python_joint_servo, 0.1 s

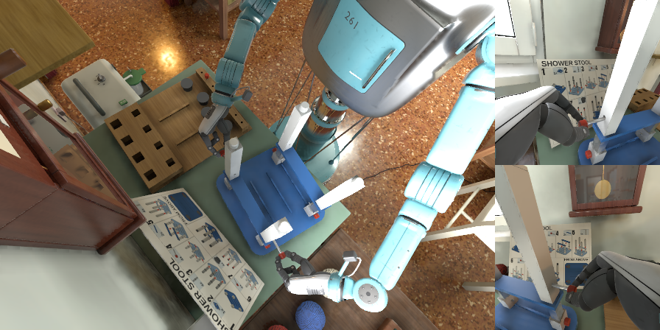R joints 26 20 -39 92 25 -42 64, 529 -38 956, 11 70 -71, 99 -16 0, 4, tips 16 33 124, 16 59 125, 6 45 63. L joints 46 27 -9 34 85 -67 -28, 577 305 951, -10 -72 -69, -99 14 0, 4, tips 16 -34 124, 16 -60 125, 7 -45 62. Torso joints 429. Base. Camera 698 213 1732, -25 -21 -95, -78 62 7
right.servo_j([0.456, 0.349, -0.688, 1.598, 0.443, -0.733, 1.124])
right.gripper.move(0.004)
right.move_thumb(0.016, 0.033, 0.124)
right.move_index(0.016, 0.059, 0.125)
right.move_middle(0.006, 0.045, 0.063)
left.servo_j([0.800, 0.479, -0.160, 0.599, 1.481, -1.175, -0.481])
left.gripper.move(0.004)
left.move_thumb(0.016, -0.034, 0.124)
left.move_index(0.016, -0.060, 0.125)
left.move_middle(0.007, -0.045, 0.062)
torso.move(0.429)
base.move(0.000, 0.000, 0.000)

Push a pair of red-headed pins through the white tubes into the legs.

right.gripper.move(0.000)
right.move_thumb(0.018, 0.051, 0.118)
right.move_index(0.019, 0.040, 0.118)
left.servo_j([0.774, 0.492, -0.158, 0.661, 1.480, -1.179, -0.441])
left.gripper.move(0.000)
left.move_thumb(0.018, -0.051, 0.118)
left.move_index(0.019, -0.042, 0.118)
